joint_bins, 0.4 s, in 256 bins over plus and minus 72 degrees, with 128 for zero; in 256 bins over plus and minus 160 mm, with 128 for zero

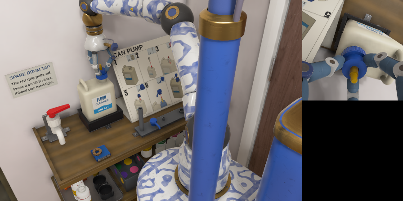R joints -146 -52 -114 68 135 -87 130, 605 -10 229, -3 1 -100, 28 96 0, 29, tips 0 -20 146, 21 13 147, -19 11 146. Torso joints 520. Base. Camera -275 437 781, 64 -50 -59, -63 -77 -3

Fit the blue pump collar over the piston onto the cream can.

128 131 123 129 133 131 169 26 128 118 133 142 137 137 114 136 137 128 128 128 128
